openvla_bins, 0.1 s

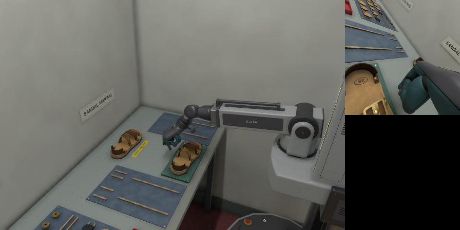R -9 171 1431, 0 86 52, -99 8 -14, 0, tips 21 45 80, 18 49 119, 6 37 87, -9 31 78, -20 32 71. Base. Camera 1758, 0 -86 -51

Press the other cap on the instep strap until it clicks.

135 129 128 128 110 118 0 128 128 128 128 128 128 128 128 128 128 128 128 128 128 128 128 128 128
